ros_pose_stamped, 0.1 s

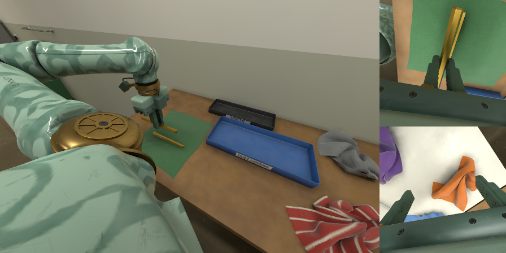R 302 -360 182, 0 0 -100, 0 100 0, 110. L 244 430 117, 3 -6 -100, 85 53 -1, 13. Base. Head 62 42. Camera 183 75 412, 35 66 -67, 88 -47 0
right_pose: {position: {x: 0.3016, y: -0.3599, z: 0.1821}, orientation: {x: 0.000, y: -1.000, z: -0.002, w: 0.001}}
right_gripper: {position: 0.1100}
left_pose: {position: {x: 0.2444, y: 0.4298, z: 0.1166}, orientation: {x: 0.484, y: 0.874, z: -0.019, w: 0.029}}
left_gripper: {position: 0.0134}
base: {forward: 0.0000, left: 0.0000, turn_left: 0.000}
head: {pan: 1.083, tilt: 0.734}

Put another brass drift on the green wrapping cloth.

right_pose: {position: {x: 0.3021, y: -0.3605, z: 0.1817}, orientation: {x: 0.000, y: -1.000, z: -0.003, w: 0.001}}
left_pose: {position: {x: 0.2448, y: 0.4292, z: 0.1172}, orientation: {x: 0.484, y: 0.874, z: -0.019, w: 0.028}}
left_gripper: {position: 0.0080}
base: {forward: -0.0018, left: -0.0004, turn_left: 0.016}
head: {pan: 1.081, tilt: 0.734}
